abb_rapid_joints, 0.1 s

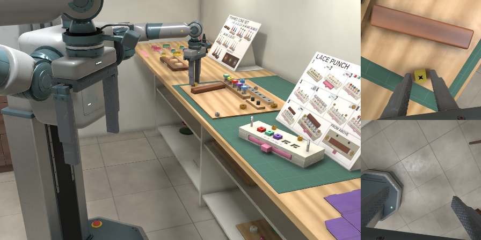R joints -2 116 21 119 -58 92 -145, 400 -449 1073, 0 0 -100, 0 -100 0, 128. L joints 100 120 -95 109 -94 95 -26, 209 721 833, 0 0 -100, -27 -96 0, 38. Torso joints 586. Base. Camera 774 -987 1382, -32 86 -39, 94 35 0
T_ROB_R: MoveAbsJ [-1.9,116.2,20.9,118.6,-58.1,92.4,-145.3], vmax, fine, tool0;
T_ROB_R: g_MoveTo 128.0;
T_ROB_L: MoveAbsJ [100.0,120.4,-95.3,109.4,-93.5,94.9,-26.4], vmax, fine, tool0;
T_ROB_L: g_MoveTo 37.9;
Set_torso [586.3];
Set_base [0.0,0.0,0.0];

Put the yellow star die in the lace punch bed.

T_ROB_L: MoveAbsJ [99.9,120.5,-95.7,109.5,-93.7,94.4,-26.4], vmax, fine, tool0;
